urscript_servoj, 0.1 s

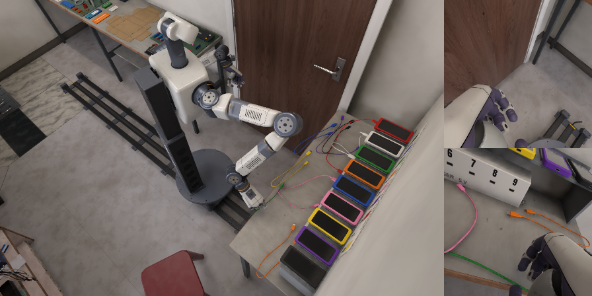R joints 106 59 120 129 -33 -77 -118, 43 -584 830, 20 1 -98, 4 -100 0, 10, tips 17 29 106, 18 65 107, 6 43 75, -10 40 66, -22 39 59. L joints 15 27 -27 126 52 -96 54, 365 63 867, -51 -44 -74, -86 21 46, 14, tips 17 -26 106, 17 -67 108, 7 -43 74, -10 -40 66, -21 -39 60. Torso joints 689. Base. Camera -281 -982 2104, 23 50 -84, 83 -56 -10
servoj([1.8445, 1.0297, 2.0981, 2.2521, -0.5752, -1.3419, -2.0551]) # right
rq_move(228) # right
set_thumb([0.017, 0.029, 0.106]) # right
set_index([0.018, 0.065, 0.107]) # right
set_middle([0.006, 0.043, 0.075]) # right
set_ring([-0.010, 0.040, 0.066]) # right
set_little([-0.022, 0.039, 0.059]) # right
servoj([0.2570, 0.4761, -0.4754, 2.2026, 0.9063, -1.6761, 0.9495]) # left
rq_move(218) # left
set_thumb([0.017, -0.026, 0.106]) # left
set_index([0.017, -0.067, 0.108]) # left
set_middle([0.007, -0.043, 0.074]) # left
set_ring([-0.010, -0.040, 0.066]) # left
set_little([-0.021, -0.039, 0.060]) # left
set_torso([0.689])
set_base([0.000, 0.000, 0.0000])

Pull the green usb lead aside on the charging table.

servoj([1.8360, 1.0532, 2.1667, 2.1940, -0.5407, -1.2842, -2.0855]) # right
rq_move(227) # right
set_thumb([0.017, 0.029, 0.107]) # right
set_little([-0.022, 0.040, 0.059]) # right
servoj([0.2582, 0.4747, -0.4771, 2.2027, 0.9048, -1.6774, 0.9509]) # left
rq_move(216) # left
set_thumb([0.017, -0.026, 0.107]) # left
set_middle([0.007, -0.043, 0.075]) # left
set_little([-0.021, -0.039, 0.059]) # left
set_base([0.000, 0.000, -0.0002])
